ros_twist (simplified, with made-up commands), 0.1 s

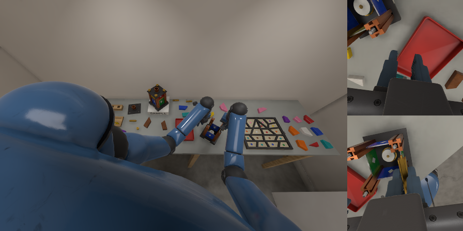R 590 -70 198, 12 -2 -99, -9 -100 1, 11. L 544 89 172, 0 0 -100, -77 64 0, 26. Base. Camera 92 37 891, 48 28 -83, 51 -86 0

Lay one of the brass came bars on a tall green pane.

right_twist: {linear: {x: 0.004, y: 0.010, z: -0.001}, angular: {x: -0.04, y: -0.04, z: 0.00}}
right_gripper: {position: 0.000}
left_twist: {linear: {x: -0.090, y: 0.006, z: -0.106}, angular: {x: -0.01, y: 0.00, z: 0.75}}
left_gripper: {position: 0.027}
cmd_vel: {linear: {x: 0.000, y: 0.000}, angular: {z: 0.00}}
